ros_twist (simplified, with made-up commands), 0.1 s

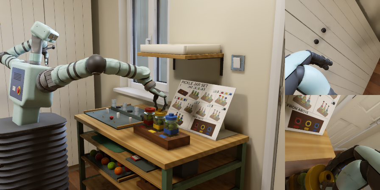R 492 -592 165, -5 -3 -100, 50 -87 0, 17, tips 13 23 104, 20 53 105, 6 53 105. L 305 467 346, 0 -1 -100, -41 -91 1, 81, tips 13 10 103, 18 -89 104, 3 -90 105. Base. Camera -505 -1668 525, 62 76 -19, 77 -63 -1

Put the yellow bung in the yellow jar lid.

right_twist: {linear: {x: 0.000, y: 0.000, z: 0.000}, angular: {x: 0.00, y: 0.01, z: -0.17}}
right_gripper: {position: 0.002}
right_thumb: {thumb_x: 0.000, thumb_y: 0.000, thumb_z: 0.000}
right_index: {index_x: 0.000, index_y: 0.000, index_z: 0.000}
right_middle: {middle_x: 0.000, middle_y: 0.000, middle_z: 0.000}
left_twist: {linear: {x: 0.000, y: 0.000, z: 0.000}, angular: {x: 0.00, y: 0.00, z: 0.00}}
left_gripper: {position: 0.081}
left_thumb: {thumb_x: 0.000, thumb_y: 0.000, thumb_z: 0.000}
left_index: {index_x: 0.000, index_y: 0.000, index_z: 0.000}
left_middle: {middle_x: 0.000, middle_y: 0.000, middle_z: 0.000}
cmd_vel: {linear: {x: 0.000, y: 0.000}, angular: {z: 0.00}}
